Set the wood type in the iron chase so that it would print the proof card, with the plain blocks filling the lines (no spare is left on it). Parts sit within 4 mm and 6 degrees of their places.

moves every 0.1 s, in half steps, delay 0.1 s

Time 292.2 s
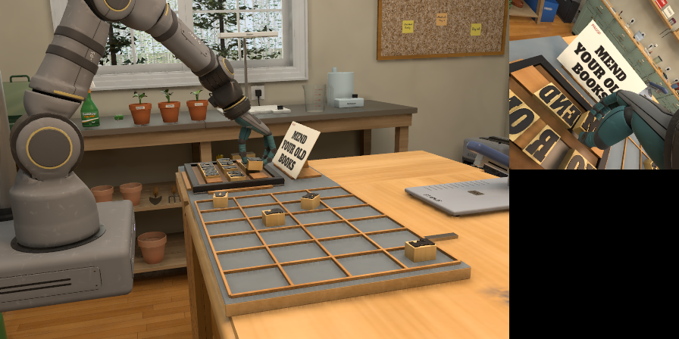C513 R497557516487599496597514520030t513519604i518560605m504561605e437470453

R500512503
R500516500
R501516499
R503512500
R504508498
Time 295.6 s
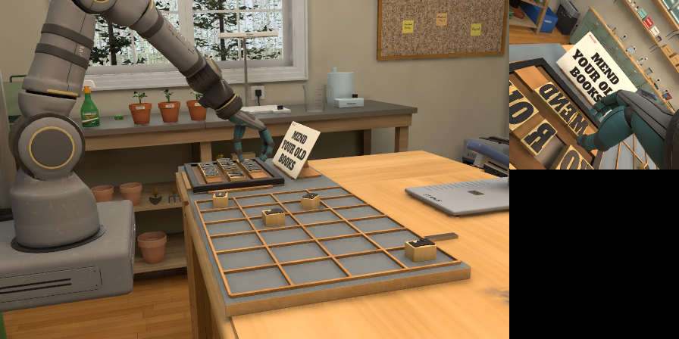C513 R495554513499600498596502529038t512514604i518564606m504564605e431468451

R478492438501450501500
R478498438501450501500
R481498438500452500500
R483500442499454499500
R483500442500454500500
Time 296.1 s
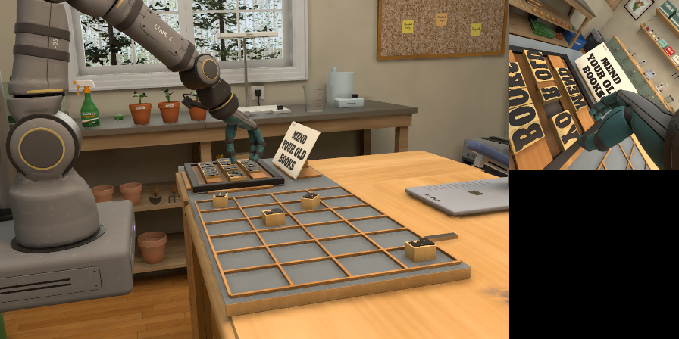C513 R490552501499600498580502559038t512514604i518564606m504564605e420464442

R481500444500452500500
R477498431501442501500
R471498415503426500500
R465502401503414500500
R463508394504408498500
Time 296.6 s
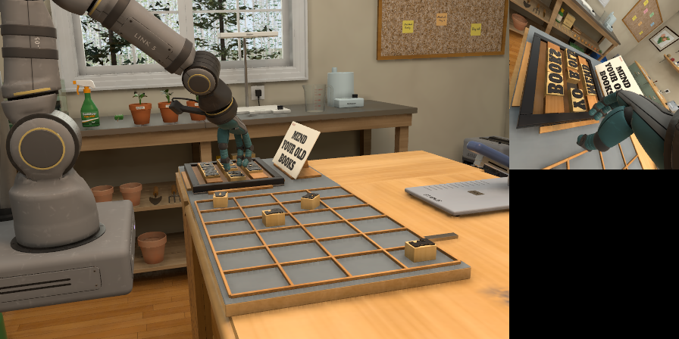C513 R485552484499600499545501589038t512514604i518564606m504564605e414464437

R466516405503416500500
R472524419501432501500
R481528444500452503500
R489526468499472501500
R495518485
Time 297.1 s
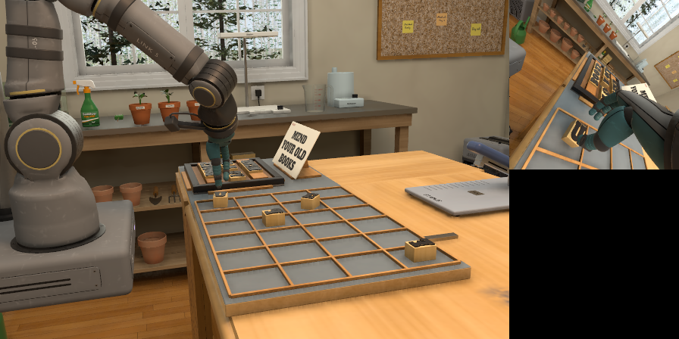C513 R480556470500600501503499600038t512514604i518564606m504564605e418464437

hold
hold
hold
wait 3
R503508500500498500500t500498500i500503500m500502500
R503518500
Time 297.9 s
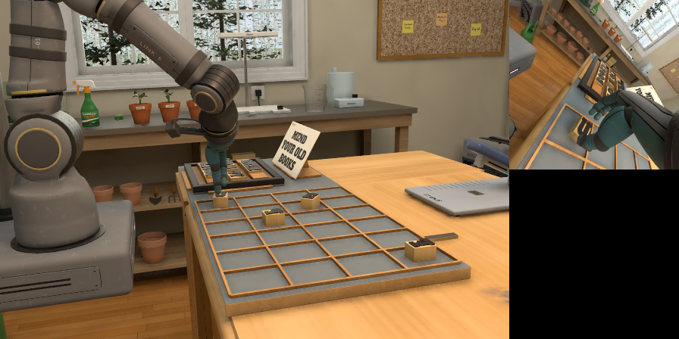C513 R479558468500600500499500600038t512514604i518564606m504565605e420464437

R503526500
R501528499
R500520500500498500500
hold
hold
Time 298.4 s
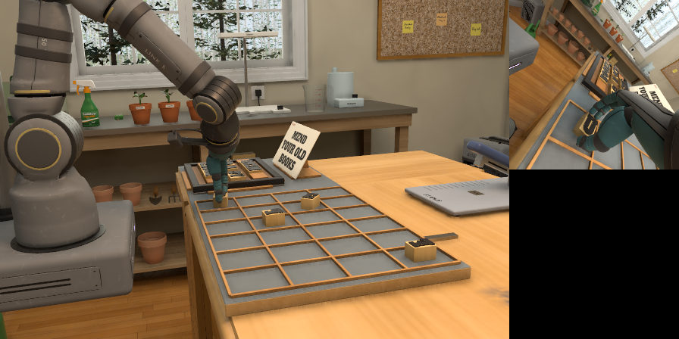C513 R479562469500600500498500600042t512512604i518567606m504566605e424464438

hold
Rt501503500i500497500m500497500
Rt501506500i500495500m500495500
Ri500495500m500495500
Rt500505500i500494500m500495500
Rt500501500i500498500m500499500
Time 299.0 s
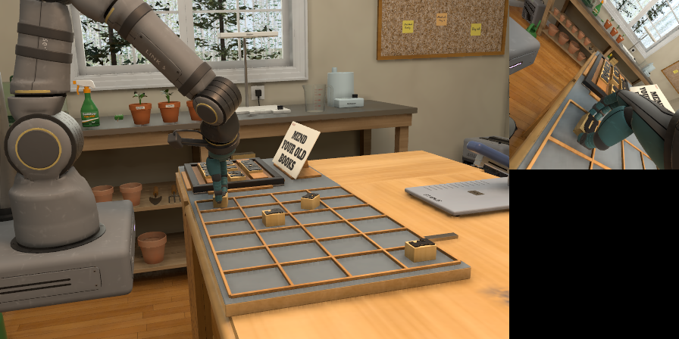C513 R479563469500600500498500600033t513517605i518562606m504562606e424464438

Rt500506499i499496499m500498499
Rt501511497i499493498m500497498
Rt501514497i499492498m500496499
Rm500496499
Ri500491498m500495499
hold
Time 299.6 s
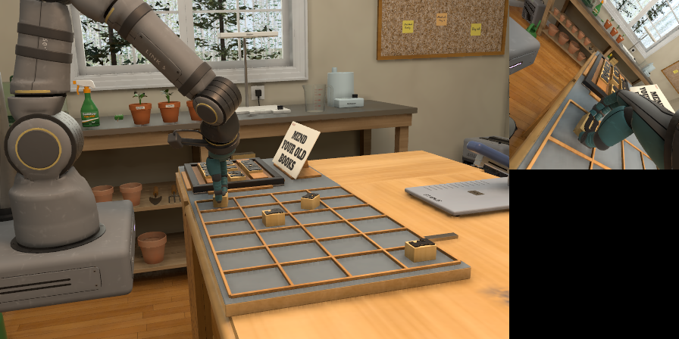C513 R479563469500600500498500600030t513519604i517561605m504561605e424464438

hold
R501496499
R501486499
R501470499
R501448499
R501434501
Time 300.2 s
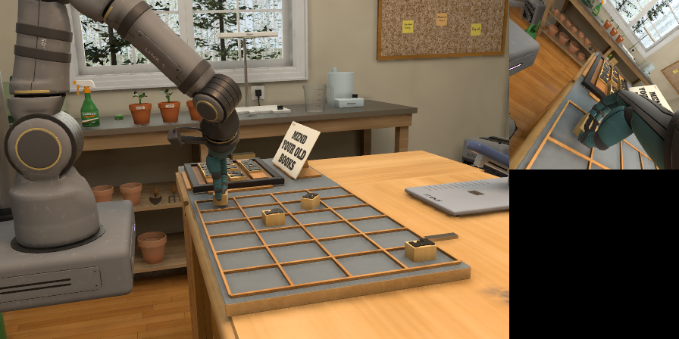C513 R479561469500600500498500600030t513518604i518560605m504560605e423464437

R503434506500504500500
R508446515500510500500
R515466539499526499500
R525482567496544496500
R533496597491564495500
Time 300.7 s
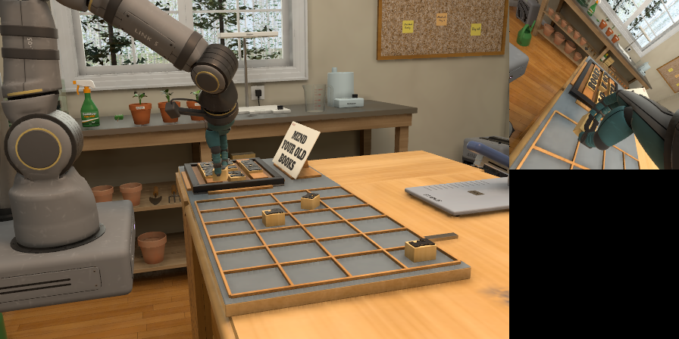C513 R481549472501600499506501600030t513518604i518560605m504560605e414464436

R534500612490576493500
R532500609490576493500
R523498598493570493500
R517498587493564493500
R509498578494560495500
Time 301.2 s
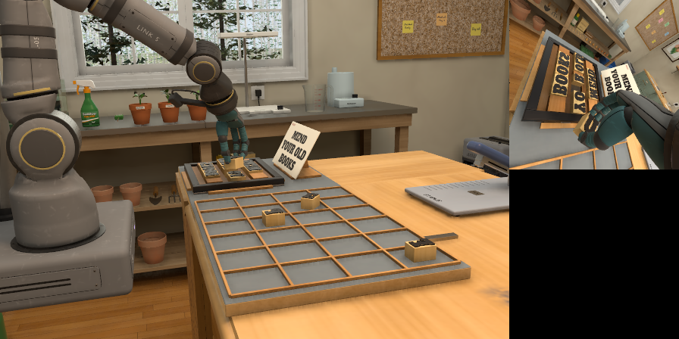C513 R486549491501600491549507587030t513518604i518560605m504560605e414464438

R504498572493560496500
R499500568493560499500
R495504569490568499500
R492508570490576499500e582518536
R491514563491572497500
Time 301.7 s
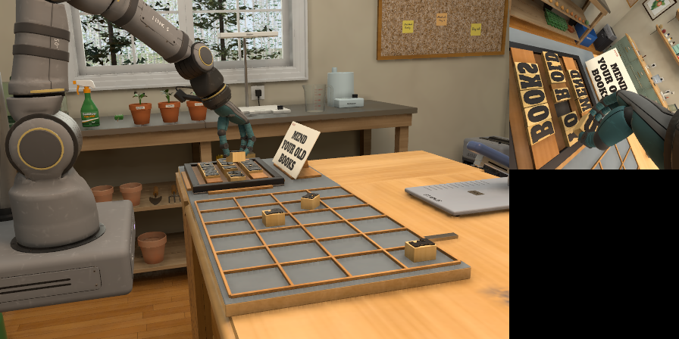C513 R486549506498599484581512558030t513518604i518560605m504560605e421464443

R492518550494562497500
R494520533496540499500
R495518517499524499500
R497512506t500513497
hold
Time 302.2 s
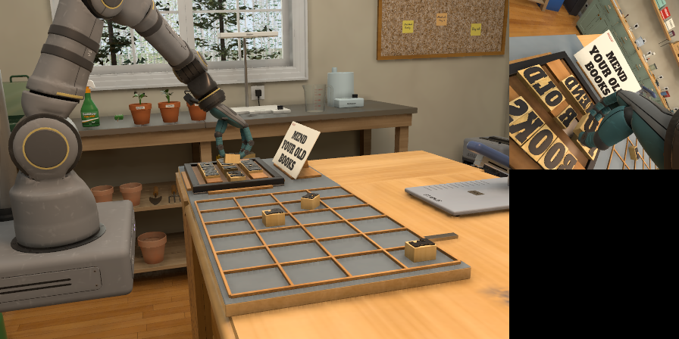C513 R484553516491598481597513521030t513518604i518560605m504560605e435469452

R501502499500500500500
hold
hold
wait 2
R500504497
R500510497501500501500
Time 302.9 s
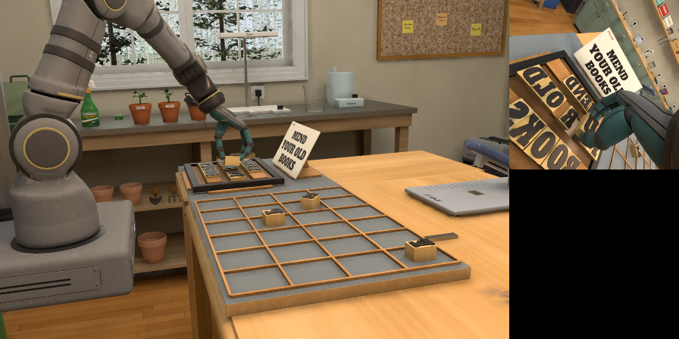C513 R484554516492598481597512520030t512519604i518560605m504561605e435469452

R500512497
R501512499
R501506501
R500504503501500501500
R501502499513500504500
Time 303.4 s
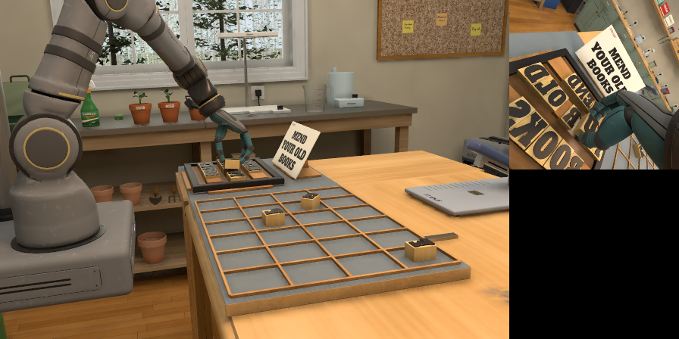C513 R483556516491598481597513520030t512519604i518560605m504561605e436470453

R503504494526500505500
R504508490530500506500
R503514491524500506500
R501518496
R501518499
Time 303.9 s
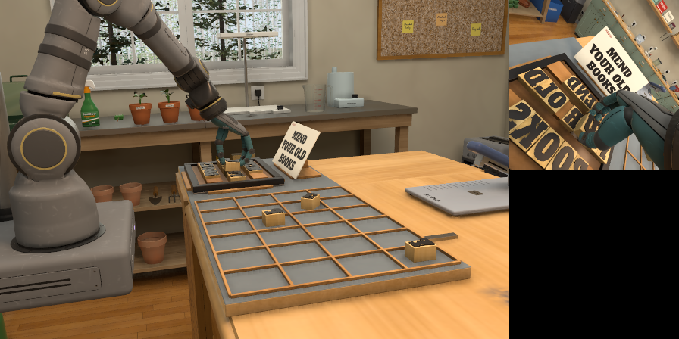C513 R484558516487599496597513522029t512519604i518560605m504561605e433468449

R503512500503500500500
R504508498501500499500
R503504497501500493500
R498504496504500487500
R497504494504500481500
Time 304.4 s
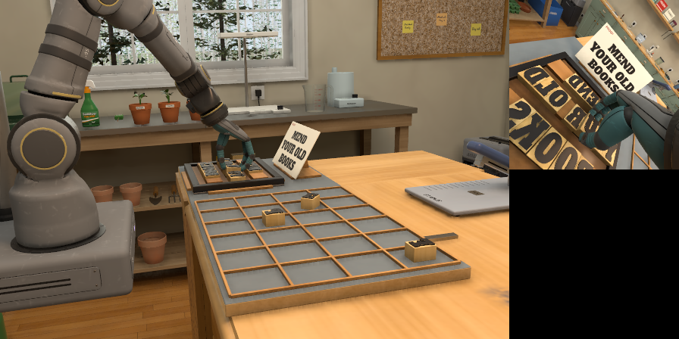C513 R484560516488599498597512523029t512518604i518560605m504560605e434468449

R494502495505500480500
hold
R497500497
hold
Rt502513497
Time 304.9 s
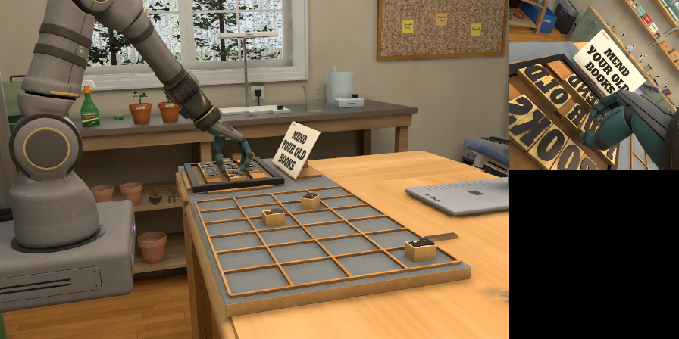C513 R483560515499600500597501523029t512519604i518560605m504561605e431467450

hold
hold
Rt501507499i500496500m500498500
Rt499500500i500499500m500499500
Rt500499500i500501500m500501500
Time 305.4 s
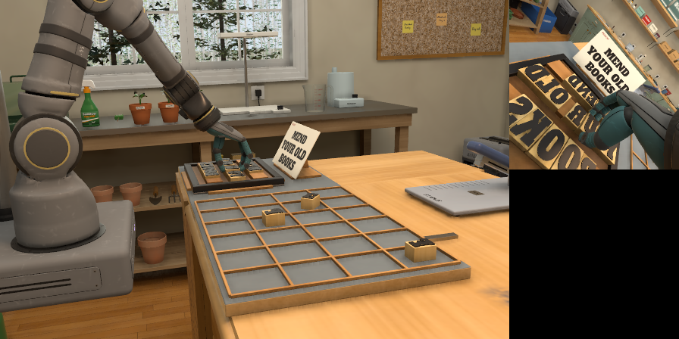C513 R483560515499600500597501523030t512518604i518561605m504561605e430467450

Rt500498500i500501500m500501500
Rt500498500i500502500m500502500
Rt500498500i500502500m500502500
hold
hold
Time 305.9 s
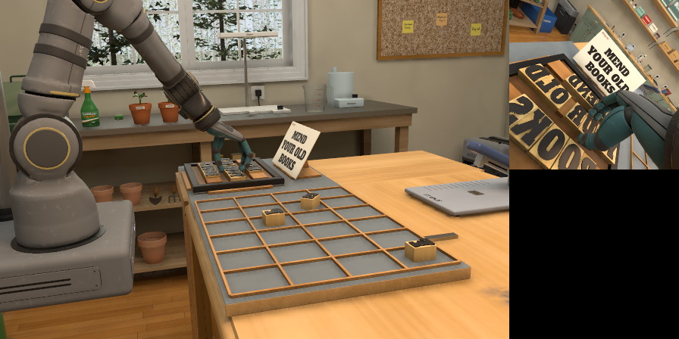C513 R483560515499600500597501523036t512515604i518564605m503564606e430467450

Rt500499500
hold
R500490497t501499500
R501474499m500501500
R501446499
R500418497
R494396489
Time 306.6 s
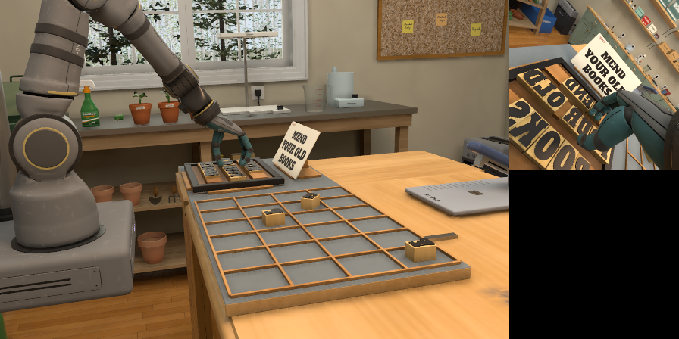C513 R483555515499600500597501523038t513514604i518564605m503565606e428466448

R484386476i500501500
R469396463
R455416449
R444446437
R440474432
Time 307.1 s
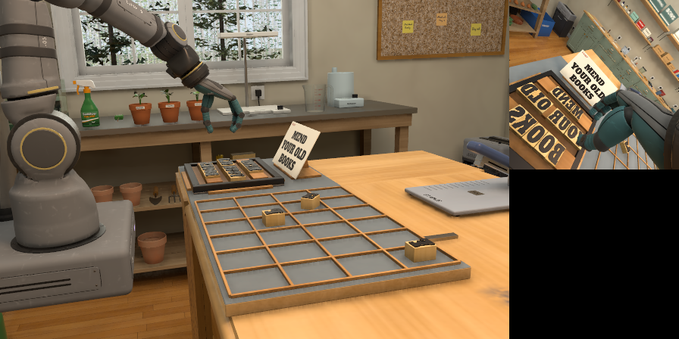C513 R478535509499600500597501523038t513514604i518565605m503565606e411464441

R444496437
R453508445
R468512459
R481512474
R493510487
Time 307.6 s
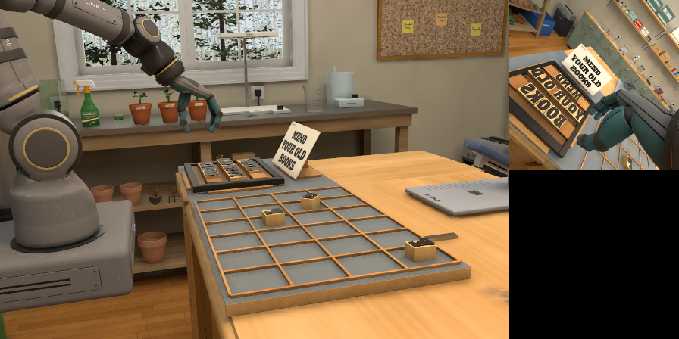C513 R467534497499600501597501523038t513514604i518565605m503565606e394467432

hold
hold
hold
hold
hold
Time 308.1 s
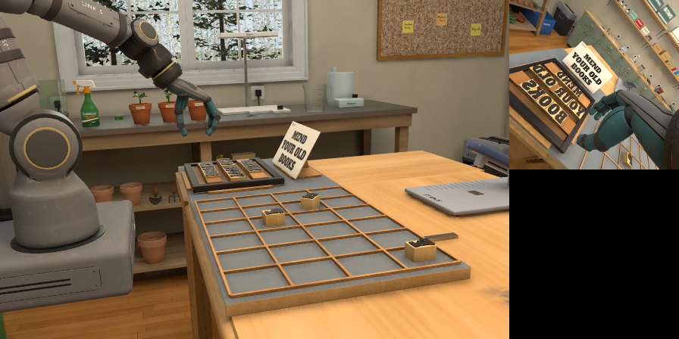C513 R467535497499600500597501523038t513514604i518565605m503565606e392467431

hold
hold
R503500500
hold
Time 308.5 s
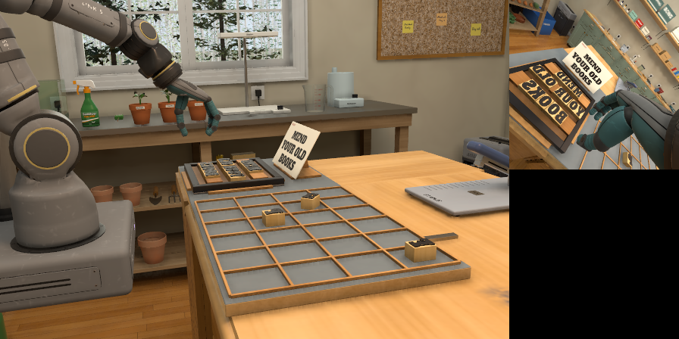C513 R467535497499600500597501523038t513514604i518565605m503565606e392467431

hold
hold
hold
hold
hold
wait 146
done
